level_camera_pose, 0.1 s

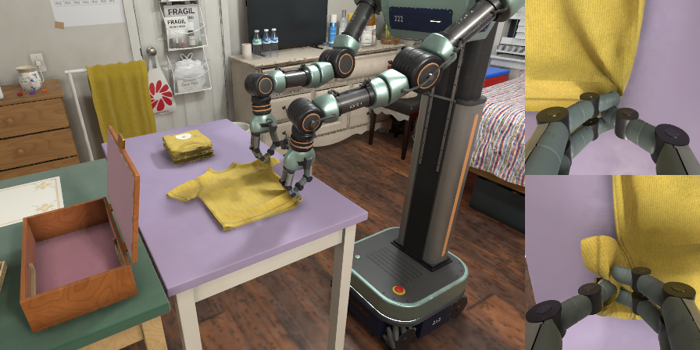R -2 509 1105, 7 99 -8, -88 2 -48, 0, tips 0 -5 141, 12 7 145, -12 7 145. L 76 521 900, -7 99 15, 88 -1 48, 0, tips 0 -2 141, 12 -1 144, -12 -1 144. Base. Camera 563, -1 46 89, 100 3 0
R500627526507599492412502452000t500500500i500500500m500500500 L519630475493599515588499548000t500500500i500500500m500500500 B500500500

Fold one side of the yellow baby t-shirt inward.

R498625525509599491412504452000t500517490i500485493m500483492 L519630475492598517588499548000t500485491i500514493m500514493
